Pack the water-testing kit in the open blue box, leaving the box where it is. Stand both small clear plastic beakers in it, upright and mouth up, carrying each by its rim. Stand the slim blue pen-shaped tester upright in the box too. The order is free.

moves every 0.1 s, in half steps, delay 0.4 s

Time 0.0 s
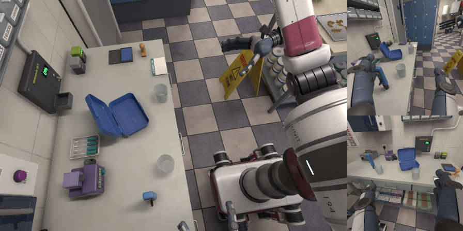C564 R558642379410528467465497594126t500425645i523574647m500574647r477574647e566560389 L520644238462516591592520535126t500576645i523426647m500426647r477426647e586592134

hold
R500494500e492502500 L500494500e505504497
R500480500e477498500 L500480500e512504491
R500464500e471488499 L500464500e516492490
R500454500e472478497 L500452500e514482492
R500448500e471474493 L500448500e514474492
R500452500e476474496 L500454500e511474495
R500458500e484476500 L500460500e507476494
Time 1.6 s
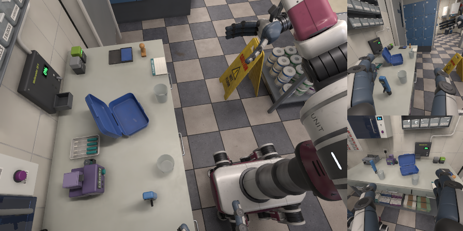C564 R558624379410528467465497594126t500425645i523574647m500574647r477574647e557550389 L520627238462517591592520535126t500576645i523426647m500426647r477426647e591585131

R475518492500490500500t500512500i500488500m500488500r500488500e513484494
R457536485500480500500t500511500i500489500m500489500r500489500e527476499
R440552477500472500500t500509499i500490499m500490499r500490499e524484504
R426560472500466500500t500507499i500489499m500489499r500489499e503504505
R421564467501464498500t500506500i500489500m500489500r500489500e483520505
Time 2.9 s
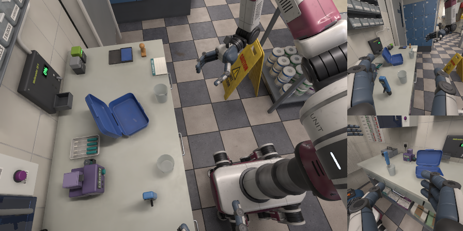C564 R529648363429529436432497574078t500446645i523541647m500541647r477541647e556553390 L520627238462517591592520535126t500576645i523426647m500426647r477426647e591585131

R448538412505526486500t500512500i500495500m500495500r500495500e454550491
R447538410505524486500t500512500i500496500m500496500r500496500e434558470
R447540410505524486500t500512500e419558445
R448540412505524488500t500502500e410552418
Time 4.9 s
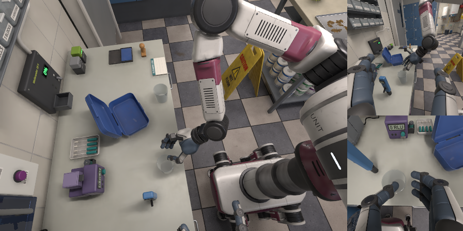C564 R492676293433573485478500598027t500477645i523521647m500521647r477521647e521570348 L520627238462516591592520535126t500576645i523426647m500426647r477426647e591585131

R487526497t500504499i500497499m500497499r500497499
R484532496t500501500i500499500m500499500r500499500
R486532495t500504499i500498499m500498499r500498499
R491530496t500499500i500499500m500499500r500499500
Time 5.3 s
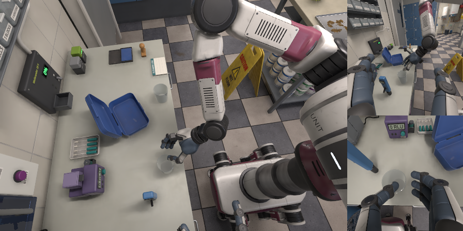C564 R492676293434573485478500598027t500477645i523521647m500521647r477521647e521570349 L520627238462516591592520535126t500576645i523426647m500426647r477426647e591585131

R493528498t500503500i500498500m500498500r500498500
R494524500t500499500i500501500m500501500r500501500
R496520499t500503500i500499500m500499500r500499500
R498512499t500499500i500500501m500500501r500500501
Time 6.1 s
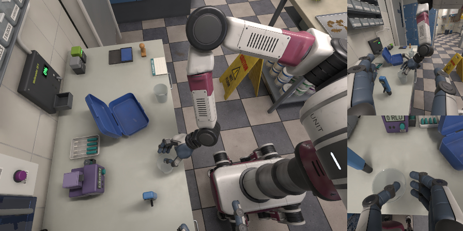C564 R487687292434573485478500598021t500480644i523519646m500519646r477519646e518580345 L520627238462517591592520535126t500576645i523426647m500426647r477426647e591585131

hold
Rt500499502i500499501m500499501r500499501
Rt500500502i500497501m500497501r500497501
Rt500500502
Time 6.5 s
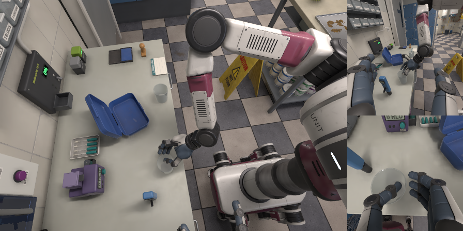C564 R487688292434573485478500598014t500484643i523516646m500516646r477516646e518580345 L520627238462516591592520535126t500576645i523426647m500426647r477426647e591585131

Rt500503501i500495500m500495500r500495500
Rt500503501i500495500m500495500r500495500
Rt500504500i500495500m500495500r500495500
Rt500505500i500495500m500495500r500495500
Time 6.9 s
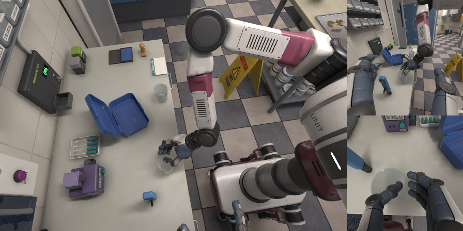C564 R487688292434573485478500598009t500486644i523513647m500513647r477513647e518580345 L520627238462516591592520535126t500576645i523426647m500426647r477426647e591585131

Rt500505500i500496500m500496500r500496500
Rt500502499i500499499m500498499r500499499
Rt500505497i500499499m500496498r500499499
Rt500508496i500498498m500495497r500498498
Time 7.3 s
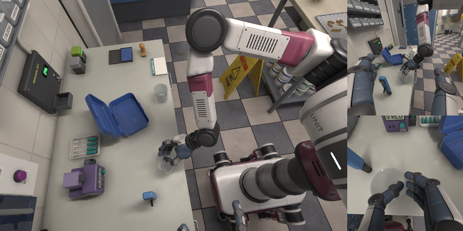C564 R487688292434573485478500598001t500489645i523507647m500508647r477507647e518580345 L520627238462516591592520535126t500576645i523426647m500426647r477426647e591585131

hold
R500498500i500497499m500493497r500497499
R500484500
R500468500
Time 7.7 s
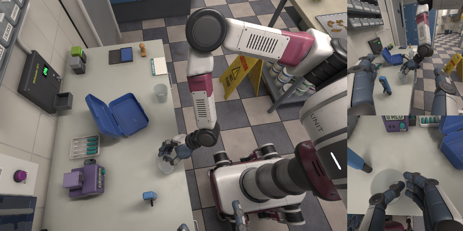C564 R487688292434573485478500598000t500491645i523505646m500508647r477505646e518580345 L520627238462516591592520535126t500576645i523426647m500426647r477426647e591585131

R500452500
R500442500
R500450500
R500464500
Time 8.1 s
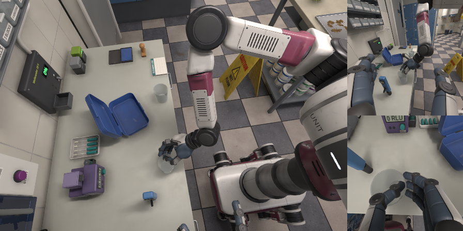C564 R487686292434573485478500598000t500491644i523505646m500507647r477504646e518579346 L520627238462516591592520535126t500576645i523426647m500426647r477426647e591585131

R500482500
R500494500
hold
hold
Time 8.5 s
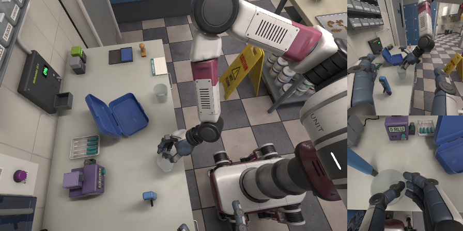C564 R488675292434573485478500598000t500491644i523504646m500507647r477504646e521569348 L520627238462516591592520535126t500576645i523426647m500426647r477426647e591585131

R488500518500502500500
R474500536500506500500
R459498556500508500500
R447496572501510502500
R441496582501512502500
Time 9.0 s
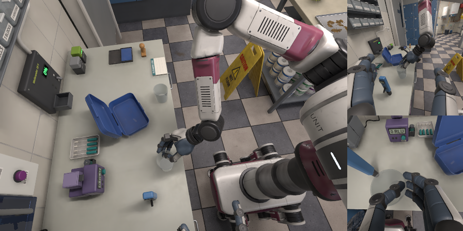C564 R488673292434573485478500598000t500491644i523504646m500507647r477504646e522567348 L520627238462516591592520535126t500576645i523426647m500426647r477426647e591585131

R438498585500514500500
R438498585500514500500
R439498584500512500500
R439496584500512500500
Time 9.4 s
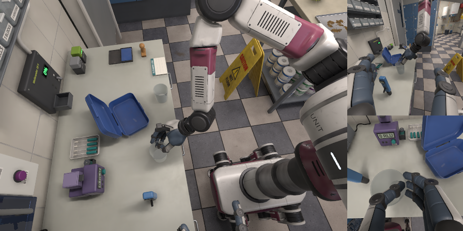C564 R479673303433573489484500599000t500491645i523504646m500507647r477504646e524566356 L520627238462516591592520535126t500576645i523426647m500426647r477426647e591585131

R438496587500514500500
R438498585500514500500
R439498584501512502500
R439498584502512501500
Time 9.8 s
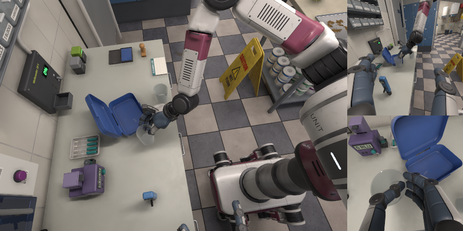C564 R466673322432573495493500600000t500491645i523504646m500507647r477504646e528566365 L520627238462516591592520535126t500576645i523426647m500426647r477426647e591585131

R439496584502512499500
R439496582500514500500
R441498582501514502500
R449512571501510502500
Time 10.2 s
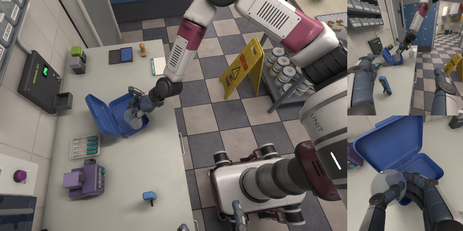C564 R452672340432573502503501600000t500491645i523504646m500507647r477504646e530567369 L520627238462516591592520535126t500576645i523426647m500426647r477426647e591585131

R460528554500508500500
R479546528
R494554510
R501546502
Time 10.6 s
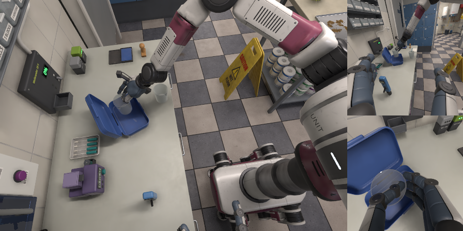C564 R439672359432573508512500599000t500491645i523504646m500507647r477504646e528569367 L520627238462516591592520535126t500576645i523426647m500426647r477426647e591585131

R500534500
R500524500
R501518498
R500510500
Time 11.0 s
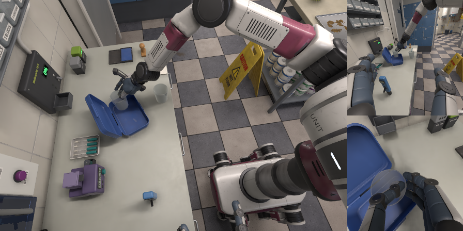C564 R433681366433573511516500599000t500491645i523504646m500507647r477504646e525578367 L520627238462516591592520535126t500576645i523426647m500426647r477426647e591585131

hold
hold
hold
Rt500503499i500499500m500496499r500499500
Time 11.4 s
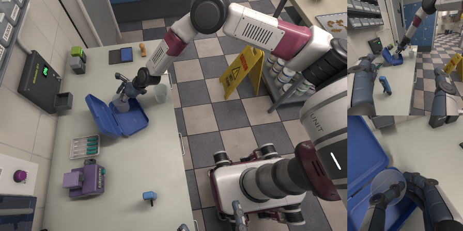C564 R433687366433573511516500599000t500491645i523504646m500507647r477504646e524584367 L520627238462516591592520535126t500576645i523426647m500426647r477426647e591585131

Rt500499500i500499500m500499500r500499500
Rt500498500i500501500m500501500r500502500
Rt500497500i500503500m500503500r500503500
Rt500497500i500505500m500504500r500505500
Rt500493500i500510500m500508500r500510500
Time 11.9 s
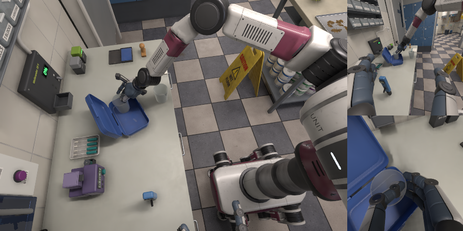C564 R433687366432573511516500599000t500491645i523505646m500508647r477504646e524584367 L520627238462516591592520535126t500576645i523426647m500426647r477426647e591585131

Rt500492500i500511500m500508499r500511500
Rr500509501
Rm500504500
hold
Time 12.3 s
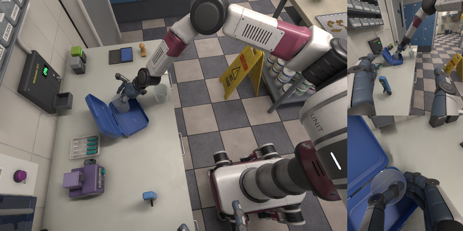C564 R433687366432573511516500599005t500488645i523507646m500510647r477507646e524584367 L520627238462516591592520535126t500576645i523426647m500426647r477426647e591585131

hold
hold
R504482499 L507500486
R508464500 L514500467
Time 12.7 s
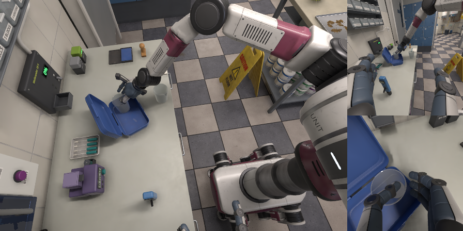C564 R433687366432573511516500599020t500481645i523518646m500518646r477518647e524584367 L520627238462516591592520535126t500576645i523426647m500426647r477426647e591585131

R520448497 L523498446
R532442498t500499500i500501500r500501500 L527498431
R557452506 L530500426
R581468516m500501500 L529500430
R595480523 L524500448
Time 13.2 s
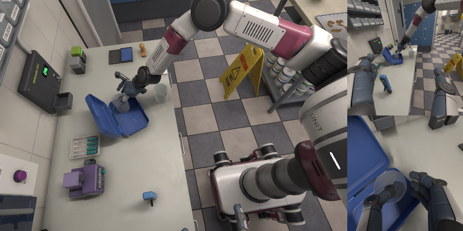C564 R434683366432573511516500599021t500480645i523518646m500518647r477518647e525581368 L521627235462516591592520535126t500576645i523426647m500426647r477426647e595585130

R600486525500500500500t500499500i500501500r500501500 L516500467
R599490523 L506502484
R599490523m500501500
R602492525
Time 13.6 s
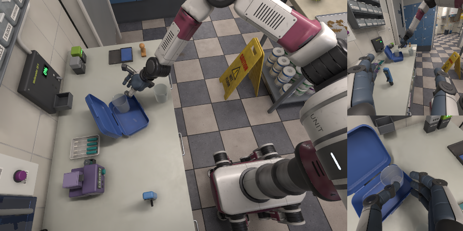C564 R446673368432573511516500599022t500480645i523519646m500519647r477519647e534569377 L528626220462516591591520535126t500576645i523426647m500426647r477426647e611585127

R600496527t500499500i500501500m500501500r500501500 L500500500
R590510528
R574524528502502499500t500499500m500501500
R539532521
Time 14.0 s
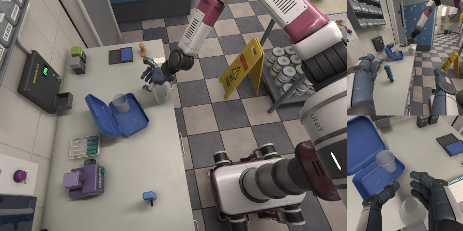C564 R467670373432572511516500599023t500479645i523520646m500520647r477520647e550566393 L530627215462516591592520535126t500576645i523426647m500426647r477426647e616587126

R505530511500500500500
R493520506
R497510503
hold
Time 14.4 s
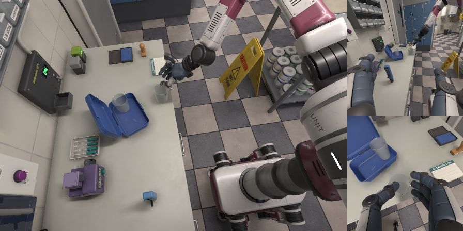C564 R487671378432572511516500599025t500478645i523520646m500520647r477520647e566568404 L530627215462516591592520535126t500576645i523426647m500426647r477426647e616587126

hold
hold
R492512502m500499500
R486524504t500501500r500499500
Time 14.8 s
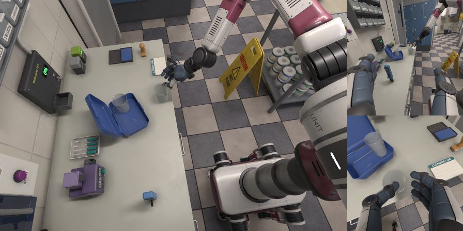C564 R487676380432572511516500599026t500478645i523521646m500521647r477521647e566573406 L530627215462517591592520535126t500576645i523426647m500426647r477426647e616587126

R484532502t500504499i500499500m500498499r500497499
R484532502t500502500i500498500m500498500r500498500
R488530501t500503499i500499500m500498500r500498500
R492526502t500501500i500498500m500498500
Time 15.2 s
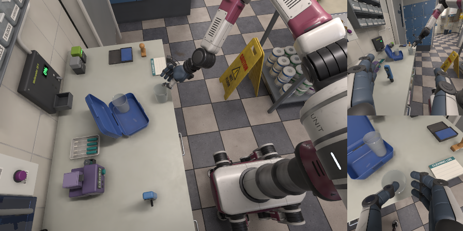C564 R486678380432572511516500599025t500478645i523521646m500521647r477521647e566574406 L530627215462517591592520535126t500576645i523426647m500426647r477426647e616587126

R494524502t500503500i500499500m500499500
R496520501t500500501i500498500m500499500
R498512501t500502500i500499500m500498500r500498500
R500504500t500499500m500499500r500499500
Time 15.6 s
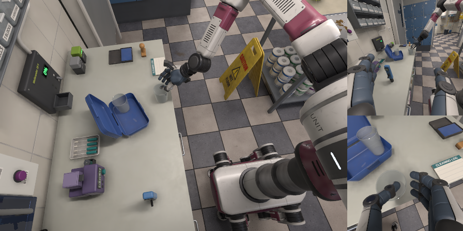C564 R483684381432572511516500599021t500480645i523519646m500519647r477518647e562580406 L530627215462517591592520535126t500576645i523426647m500426647r477426647e616587126

hold
Rt500504500i500497500m500496500r500496500
Ri500496500m500495500r500495500
Rt500505500i500496500m500495500r500495500
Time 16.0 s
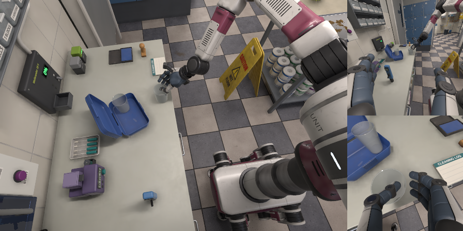C564 R482688381432572511516500599018t500482645i523518646m500517647r477517647e560583406 L530627215462517591592520535126t500576645i523426647m500426647r477426647e616587126

Rt500505500i500496500m500495500r500495500
Rt500505500i500496500m500495500r500495500
Rt500505500i500496500m500495500r500495500
Rt500505500i500496500m500495500r500495500
Rt500505500i500496500m500495500r500495500
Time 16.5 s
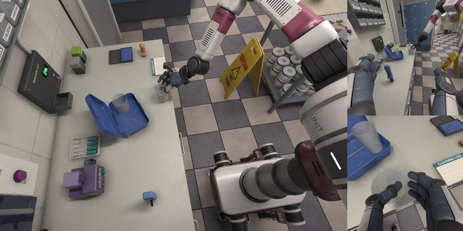C564 R482688381432572511516500599011t500485645i523514646m500513647r477513647e561584406 L530627215462517591592520535126t500576645i523426647m500426647r477426647e616587126

Rt500499500i500496501m500500499
Ri500495500m500500499
Rt500504498i500500499m500496498r500499499
Rt500508497i500499499m500494499r500498499
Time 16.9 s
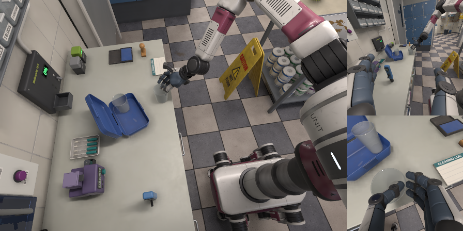C564 R482688381432572511516500599001t500490645i523510646m500508647r477507647e561584406 L530627215462517591592520535126t500576645i523426647m500426647r477426647e616587126

Rt500511496i500498498m500493498r500496498
hold
Rm500493497
Rm500492497
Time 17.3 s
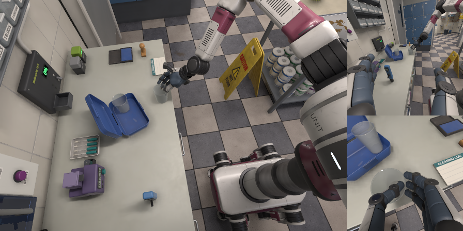C564 R482688381432572511516500599001t500489645i523506647m500508647r477504647e561584406 L530627215462517591592520535126t500576645i523426647m500426647r477426647e616587126

hold
hold
R500484500
R500466500
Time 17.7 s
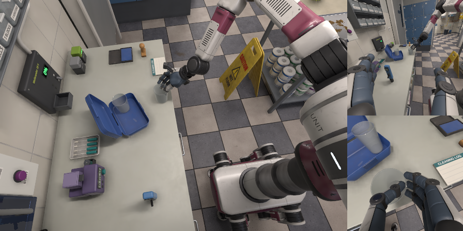C564 R482688381432572511516500599000t500492645i523506646m500508647r477503646e561584406 L530627215462517591592520535126t500576645i523426647m500426647r477426647e616587126

R500450500
R500444500
R500450500
R500464500
R500482500
